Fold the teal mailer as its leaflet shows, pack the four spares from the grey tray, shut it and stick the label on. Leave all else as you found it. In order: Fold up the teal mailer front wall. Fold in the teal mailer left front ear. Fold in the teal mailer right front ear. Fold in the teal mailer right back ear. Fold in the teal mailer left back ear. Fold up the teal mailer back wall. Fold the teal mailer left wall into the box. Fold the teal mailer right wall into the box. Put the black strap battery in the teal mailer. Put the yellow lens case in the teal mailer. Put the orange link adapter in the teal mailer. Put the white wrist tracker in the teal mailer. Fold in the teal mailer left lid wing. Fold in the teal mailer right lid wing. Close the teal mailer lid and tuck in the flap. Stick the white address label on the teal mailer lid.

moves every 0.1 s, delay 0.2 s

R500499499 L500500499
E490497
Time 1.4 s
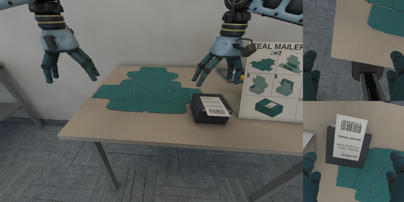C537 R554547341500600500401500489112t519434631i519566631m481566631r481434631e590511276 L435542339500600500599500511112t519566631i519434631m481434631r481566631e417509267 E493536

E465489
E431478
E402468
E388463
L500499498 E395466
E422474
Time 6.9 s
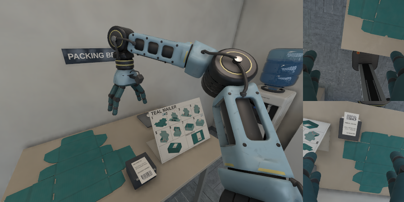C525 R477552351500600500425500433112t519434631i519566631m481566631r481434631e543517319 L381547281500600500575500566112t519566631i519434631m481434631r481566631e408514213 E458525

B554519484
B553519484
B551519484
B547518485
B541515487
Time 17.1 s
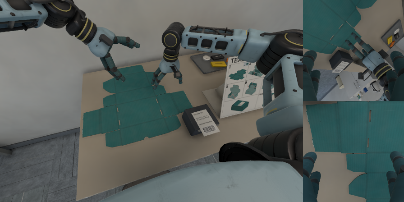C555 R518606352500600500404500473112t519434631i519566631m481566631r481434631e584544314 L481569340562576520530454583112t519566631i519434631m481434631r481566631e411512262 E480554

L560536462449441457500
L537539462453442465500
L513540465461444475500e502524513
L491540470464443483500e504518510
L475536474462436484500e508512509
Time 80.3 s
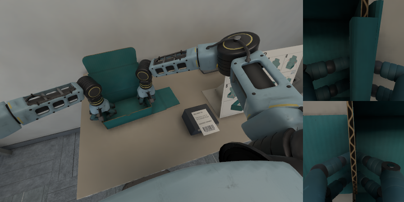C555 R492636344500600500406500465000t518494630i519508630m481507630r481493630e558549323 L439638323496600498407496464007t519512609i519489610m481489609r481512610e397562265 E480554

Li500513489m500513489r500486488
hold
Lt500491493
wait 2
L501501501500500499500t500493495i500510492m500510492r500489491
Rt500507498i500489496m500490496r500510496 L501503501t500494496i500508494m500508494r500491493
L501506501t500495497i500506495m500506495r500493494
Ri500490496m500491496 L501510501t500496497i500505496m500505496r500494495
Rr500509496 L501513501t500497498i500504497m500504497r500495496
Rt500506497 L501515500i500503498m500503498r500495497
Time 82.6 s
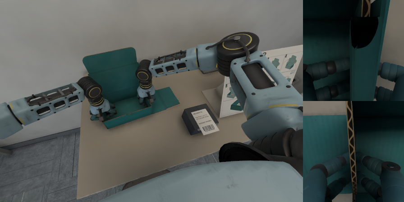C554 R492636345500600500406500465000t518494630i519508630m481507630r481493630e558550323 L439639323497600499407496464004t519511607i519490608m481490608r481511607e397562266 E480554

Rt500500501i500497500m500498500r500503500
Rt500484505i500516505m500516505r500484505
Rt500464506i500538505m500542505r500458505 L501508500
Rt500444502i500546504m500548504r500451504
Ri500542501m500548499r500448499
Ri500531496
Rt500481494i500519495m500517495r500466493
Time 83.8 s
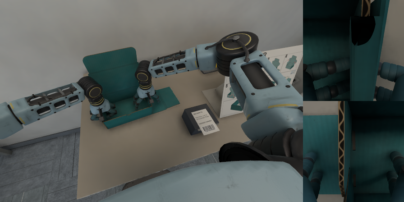C555 R492637344500600501406500465112t518435631i519566631m481566630r481434631e558549323 L439639323496600498407496464004t519511607i519490608m481490608r481511607e397562266 E480554

R502470501t500513500i500488500m500488500r500513500 L501504500t500491494
R502466500500500501500t500511495i500489498m500489498r500512498
R503465500499500503500t500512488i500488492m500488492r500513491
R503466500498499504500t500516483i500486486m500486486r500516486
R504467500497499506500t500513486i500484484m500484484r500516484e516486496 L500504499
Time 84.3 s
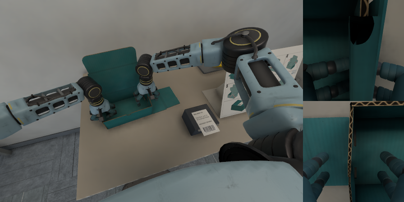C555 R493629344499600500406500465076t518455630i519548631m481548631r481452630e561546322 L439639322497600499407496464003t519510607i519491608m481491608r481510607e397562264 E480554

R507469502497498508500t499505494i500488487m500488487r500511488e520489495 L494504496
R512471506495498512500t500502497i500495494m500495494r500505494 L485504492
R519479509493498515500i500500499m500500499r500501500 L477504489500499500500
R525489512492498518500t500507497i500492498m500492498r500509498 L473504487500498500500
R527500514491498520500t500502500i500497499m500497499r500503499 L472504486
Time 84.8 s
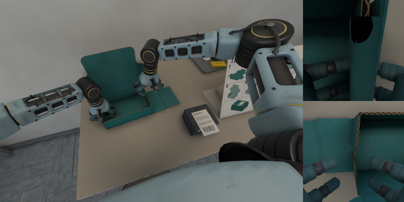C555 R495615344490599497408489464041t519471613i519528613m481528613r481472613e569541319 L438639322497600499407496464003t519510607i519491608m481491608r481510607e396562263 E480554

R528507515491498521500t500504498i500492495m500492495r500507495 L471504486500498499500
R526515513491499521500t500497500i500503499m500503499r500496499 L472504486
R523522511492499520500 L472504487500498500500e486497483
R519527509493500519500 L479506489e491497489
R516530507494500516500 L487507493499499500500
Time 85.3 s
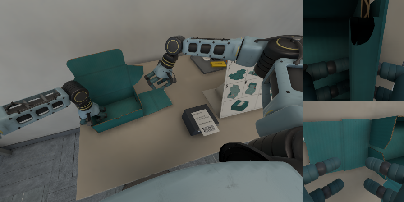C555 R505614350463592484416460464031t519476611i519523611m481523611r481477611e585548314 L427639317497600499408497462003t519510607i519491608m481491608r481510607e389561256 E480554

R511533505495500512500 L494508496
R507534503497500507500
R503531501499500504500
R500526500e494509502
R500518499
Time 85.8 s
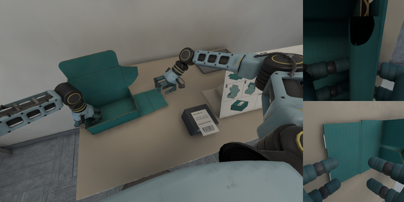C555 R511627353445580476427439468038t519473611i519527612m481527612r481473611e588558311 L422639315497600498408497461003t519510607i519490608m481491608r481510607e386560254 E480554

hold
hold
hold
hold
hold
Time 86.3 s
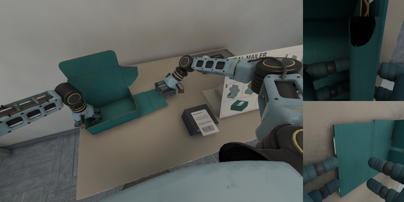C555 R511634353443579476428438468038t519473611i519527612m481527612r481473611e586560312 L422639315497600499408497461003t519510607i519490608m481490608r481510607e386560254 E480554

hold
R498499500
R496499500
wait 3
R498506503 L499508499
R497512505499499499500 L500508499
R494513504 L501508500
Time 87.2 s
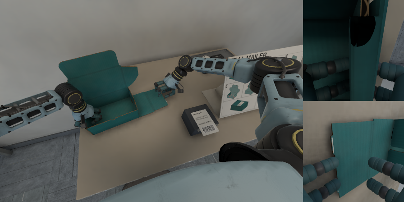C555 R510634353443579476428438468038t519473611i519527612m481527612r481473611e586560312 L422639315497600499408497461003t519510607i519490608m481490608r481510607e386560254 E480554

R492509501
R491505498
R491502496
R492500496t500499501
R495497498
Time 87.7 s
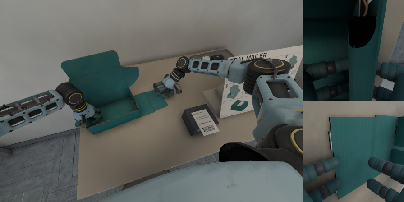C555 R509637355444579475428439468038t519473611i519527612m481527612r481474611e583562314 L423640316497600499408496461003t519510607i519490608m481491608r481510607e387560255 E480554

R497494499r500498502
R498491499t499499501
R497485498
R495479498r500501500
R491474497r500501499
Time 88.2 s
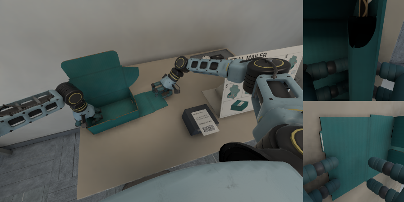C555 R507636354444579475428439468039t519472612i519527612m481527612r481472612e583562314 L423639316497600498408496461003t519510607i519491608m481491607r481510607e387560255 E480554

R487471495 L500508499
R482472492e500486502
R480475491
R484483493
R491491496
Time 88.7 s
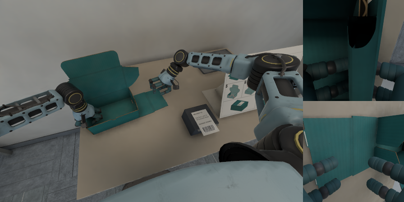C555 R503625352444579475428439468039t518472612i519527612m481527612r481473612e584558314 L423639316497600498408496461003t519510607i519490608m481491607r481510607e387560255 E480554

hold
hold
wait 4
R500501501
hold
hold
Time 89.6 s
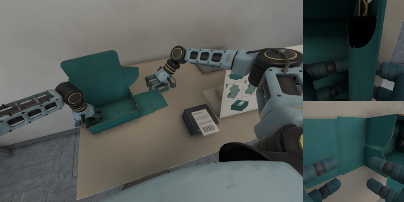C555 R499621350444579475428439468039t518472612i519527612m481527612r481473612e584555315 L423639316497600498408496461003t519510607i519490608m481491607r481510607e387560255 E480554

hold
R513508504
R525516508501500500500
R535524512
R535527512
R526527509500501500500
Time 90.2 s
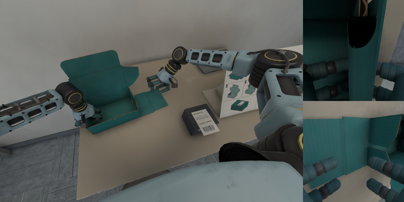C555 R503623352444579475428439468039t518472612i519527612m481527612r481473612e585556314 L423639316497600498408496461003t519510607i519490608m481491607r481510607e387560255 E480554

R515525505
R506517502
hold
hold
hold
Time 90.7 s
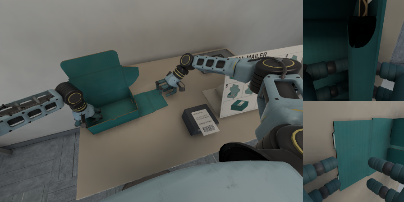C555 R513633355443579475428438469039t518472612i519527612m481527612r481473612e586561312 L423639316497600498408496461003t519510607i519490608m481491607r481510607e387560255 E480554

hold
R497506499
R495511498e494502503
R492512496
R491509496
R490504495
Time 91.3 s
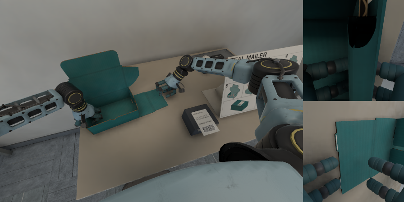C555 R512635355444579476428438469039t518472612i519527612m481527612r481473612e586562313 L423639316497600498408496461003t519510607i519490608m481491608r481510607e387560255 E480554

R490502496 L501508500
R492499497
R493497497
R493494497t501499500
R493490497t501500500
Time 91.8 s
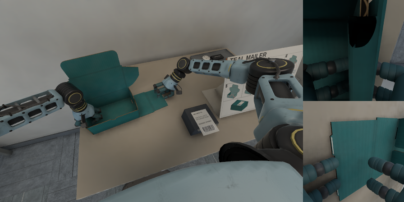C555 R510637354444579476427439468038t518473612i519527612m481527612r481473612e584562314 L423639316497600498408496461003t519510607i519491607m481491607r481510607e387560255 E480554

R491484496
R489479495
R485474493 L500508499
R481471491t500501499
R475472489e499488502
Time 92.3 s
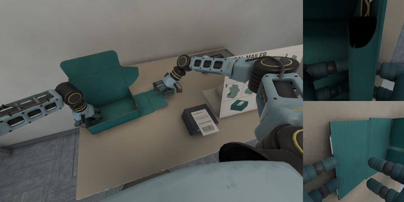C555 R509633353444580476427439468039t519472613i519527612m481527612r481472612e585560313 L422639316497600498408496461003t519510607i519491607m481491607r481510607e386560254 E480554

R472476488r500501499
R477485489
hold
Rt500498502r500499501
Rr500498502
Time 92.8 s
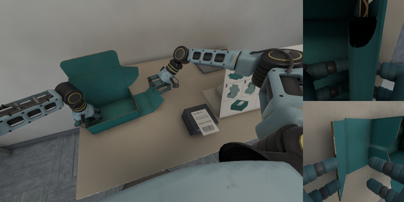C555 R502621351445580476427440468037t519474610i519527612m481527612r481474610e585555314 L422639316497600498408497461003t519510607i519491607m481491607r481510607e386560255 E480554

R496503498t499497503
Rt499497503r500497502
R503505501t500497503r500497502
R516508507t501496503r500497502
R527517512t500497503r500497502
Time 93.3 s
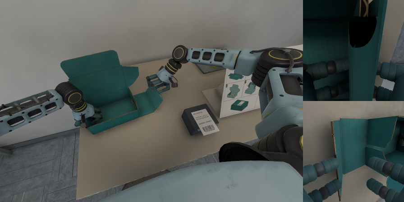C555 R501620350444579476427439468037t518474610i519527612m481527612r481474611e585554314 L423639316497600498408496461003t519510607i519491607m481491607r481510607e386560255 E480554

R532529514t499497502r500499501
R527537511t500501499
R517540506r500501499e495515500
R503533501e491511503
R490521496
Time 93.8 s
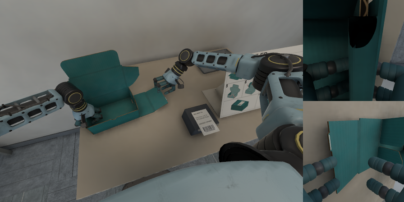C555 R511628354444579475428438468040t519471613i519527612m481527612r481472613e587558312 L423639316497600499408496461003t519510607i519491607m481491607r481510607e387560255 E480554

R480510491
R474503489
R476492490499500503500t500499501i500501501m500501501r500499501
R482477492496500509500
R486461494494500515500i500501501m500501501
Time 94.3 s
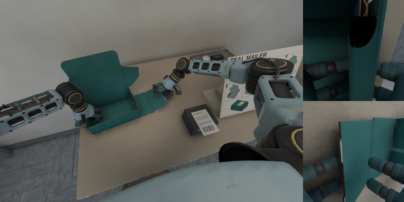C555 R507637353444579475428438469039t519472612i519527612m481527612r481473612e584562314 L423639316497600498408496461003t519510607i519491607m481491607r481510607e387560255 E480554

R486449494492500519500e511495495
R481444492491500520500
R474444489491500520500
R467448485491500520500
R462455483491500521500e498514498
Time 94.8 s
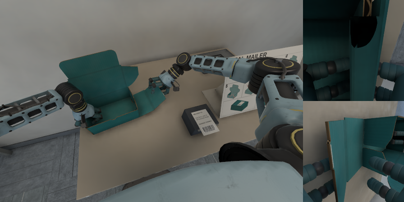C555 R500622349430565470441424474041t519471613i519528613m481528613r481471613e587561312 L423639316497600499408497461003t519510607i519491607m481491607r481510607e387560255 E480554

R458464482490500522500e492526498
R456472481490499522500e486535498
R453481479491500520500e482539497
R448488477493500516500e476540497
R458502481495500512500e477540494
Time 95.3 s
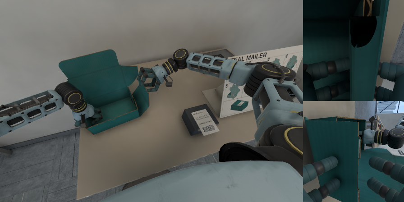C555 R484603343415538463465407485041t519471613i519528613m481528613r481471613e585567312 L423639316497600499408497461003t519510607i519491607m481491607r481510607e387560254 E480554

R483520493e485533491
R504538502500501500500t499500500e493522492
R513550506504501491500
R509546503507501483500
R502531501509500478500
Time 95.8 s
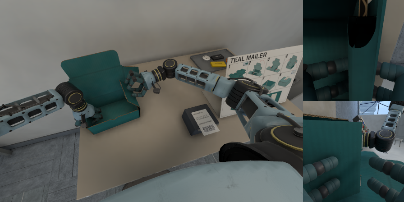C555 R472605337411522461480402491040t519472613i519528613m481528613r481472613e578581310 L423639316497600499408497461003t519510607i519491607m481491607r481510607e387560255 E480554

R496516499510500477500
R495506499511500477500
R495504498511500477500
R494504498511500476500
R494505497510500476500e485474515
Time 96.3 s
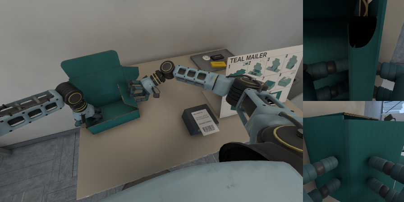C555 R474618338420549465455413480041t518471613i519528613m481528613r481472613e577577312 L423639316497600498408496461003t519510607i519491607m481491607r481510607e387560255 E480554

R494505498510500476500e481474515
R495505498510500477500i500501501m500501501e479475514
R495506498510500477500
R496505499509500480500
Rm500501501
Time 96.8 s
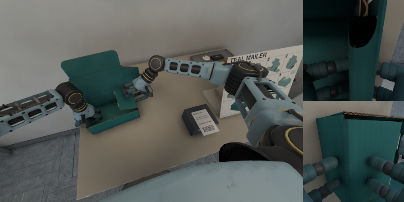C555 R472620337441577474430436469040t518471613i519528612m481528612r481472613e572567318 L423639316497600498408496461003t519510607i519491607m481491607r481510607e387560255 E480554

Ri500501501
hold
hold
R498506498502500494500i500501501
R497510498504500489500
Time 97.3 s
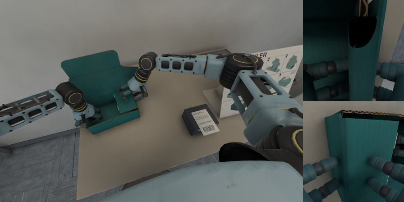C555 R472621337455587481420451465041t518471613i519529613m481529613r481472613e566562320 L423639316497600498408496461003t519510607i519491607m481491607r481510607e387560255 E480554

R497512498506500486500
R498510499506500486500
R499509499506500487500
R499509500506500487500
R499513500505500489500
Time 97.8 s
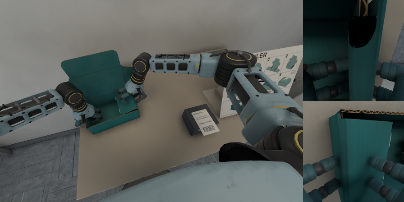C555 R471625337467593486415464463041t518471613i519529613m481529613r481472613e561560321 L423639316497600499408497461003t519510607i519491607m481491607r481510607e387560255 E480554

R500517500504500491500t501501500
R502521501504500491500t501504499i500495498m500494498r500505498
R503522501505500490500i500494498r500506498
R504520502505500489500t500503499
R505517502505500489500t500502498i500496498m500496498r500504498
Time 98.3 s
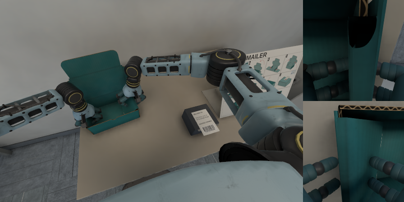C555 R472630337481598492410480461039t519473613i519528613m481528613r481473612e554560322 L423639316497600498408496461003t519510607i519491607m481491607r481510607e387560255 E480554

R506512503504500489500t500502498i500496498r500503498e485497499
R507508503504500490500t500503497i500495497m500496497r500504497e485494500
R507507503504500491500t500507496i500492495m500492495r500508495e487495500
R505507502504500493500i500492495m500492495r500508495e491500499
Rt500505498m500492496r500506497e494503499
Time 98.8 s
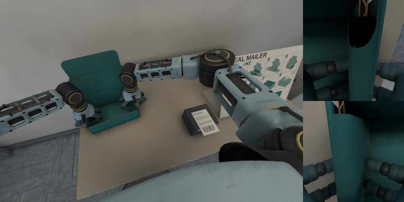C555 R474637338497600498408496460028t519477610i519522609m481522610r481479609e547560322 L423639316497600498408497461003t519510607i519491607m481491607r481510607e387560255 E480554

R504505502i500493497r500505498
Rt500502499m500493497r500506498
Rt500503498i500492497m500492496r500507496
hold
Ri500491497m500491496r500507496
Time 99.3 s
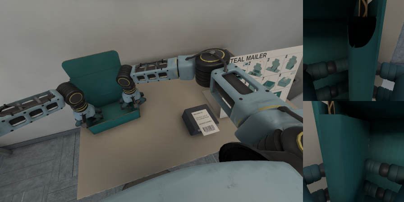C555 R475638339503600502408503460021t519483607i519519607m481519607r481483607e545560322 L423640316497600498408496461003t519510607i519491608m481491607r481510607e388560255 E480554

Rt500504498i500491496r500508495
Ri500490496m500490496
Rt500504497i500490495m500490495r500509494
Rt500504497i500489495m500489495r500509494
R504504502t500505497m500490495r500510494
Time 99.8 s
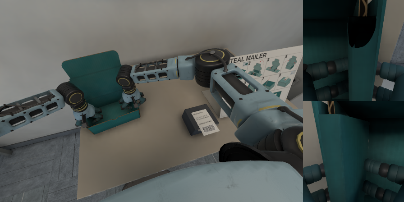C555 R475638339503600502408503460019t519483607i519519606m481519607r481484606e545560322 L423640316497600498408496461003t519510607i519491608m481491607r481510607e388560255 E480554

hold
Rt500504496i500493497
R502501501m500493497r500508495
R501500501t500503496i500494498
Rt500504496r500508495
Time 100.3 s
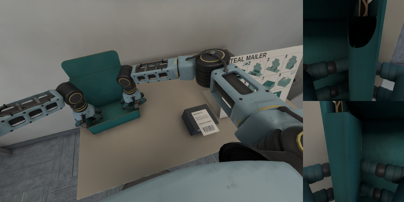C555 R476638339503600502408504460011t519486606i519513604m481513604r481487605e545560322 L423640316497600498408496461003t519510607i519491607m481491607r481510607e387560255 E480554

Ri500494498m500494497
hold
Rt500503496i500496498r500507495
Rt500504496i500494498m500494498r500509495
Rt500508495i500491497m500491497r500512494
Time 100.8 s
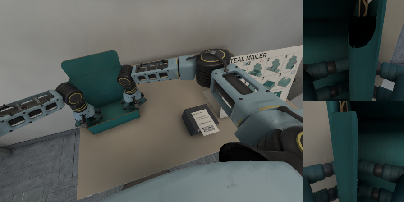C555 R476638339503600502408503460006t519488606i519510604m481511604r481489604e545560321 L423640316497600498408496461003t519510607i519491607m481491607r481510607e387560255 E480554

Rm500491496
Ri500491495r500512492
Rm500491494
R499502499t500505496i500493496m500493496r500509494 Lt500493495i500511491m500511491r500489492
R499504499t500503498i500496498m500496498r500507496 Lt500494497i500508494m500508494r500491494
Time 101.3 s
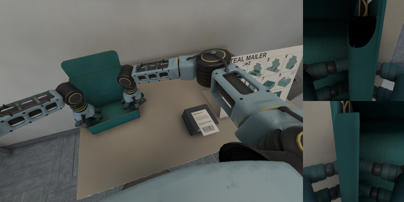C555 R476638339502600502408503460003t519490606i519510606m481510606r481490605e545560321 L423640316497600498408496461003t519510607i519491607m481491607r481510607e387560255 E480554

R499506499t500502499i500498500m500498500r500505498 Lt500496498i500506495m500506495r500493496
R499510499t500501499i500499500m500499500r500504498 Lt500496499i500505496m500505496r500494497
R500514499i500500501m500500501r500503499 Lt500497499i500505497m500504497r500495498
R500516499t500501500 Li500504497
R499516500t500500501i500498499m500498499r500502501 Lt500497499r500496498
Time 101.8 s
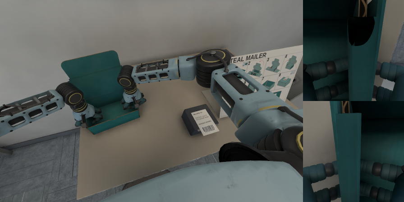C555 R475639339502600502408503461005t519489605i519510606m481511606r481490605e545560322 L423640316497600498408496461004t519510607i519490608m481490608r481510607e387561255 E480554

R499514499i500499499m500498499r500501501 Li500504498m500503498
Rm500499499 Lt500498499
Rt500500501i500499500m500499500r500501501 Li500503498
Lr500497499
hold
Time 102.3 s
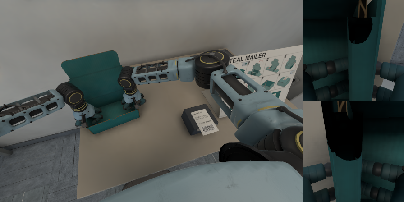C554 R475640340502600502408503460006t519489606i519511606m481511606r481489605e544561322 L423640317497600498408496461005t519511607i519490608m481490608r481511607e387561256 E480554

hold
L499508499t500498500
R500510500499500499500t500501499i500498499m500498499r500504499 L500506499500500499500t500497499i500505497m500505497r500495497
R500504500498500501500t500503498i500496497m500495497r500506498 L500503500501500498500t500495497i500507495m500507495r500492495
R503500501498500502500i500495497 L504500502501500497500
R511499503 L512500503501499497500i500507495
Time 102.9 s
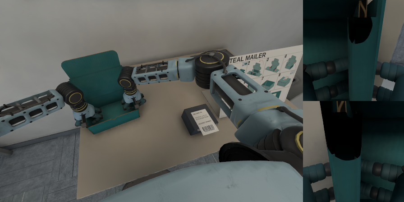C555 R475640340502600502408502460006t519488607i519510606m481511606r481489606e544561322 L423640316497600498408497461005t519511607i519490608m481490608r481511607e387561256 E480554

R519500504499499501500r500506497 L520500504
R526500504e521495502 L527500504
R529500504499498500500 L530500503
R529500505 L531500503501499500500
R527500505 L529501504
